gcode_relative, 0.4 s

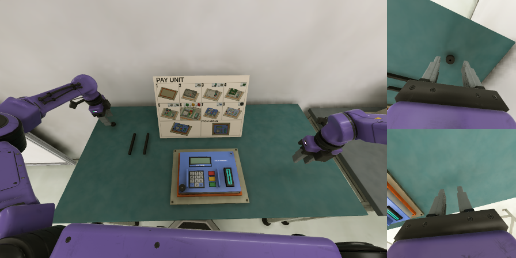R 380 -400 116, 0 0 -100, -10 -100 0, 30. L 593 473 54, 0 0 -100, 97 24 0, 52. Base. Camera 124 4 634, 59 3 -81, 5 -100 0

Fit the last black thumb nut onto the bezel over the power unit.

T2 G91 G1 X-1.7 Y-5.1 Z-13.0 A-0.5 B0.0 C0.0 S44.5
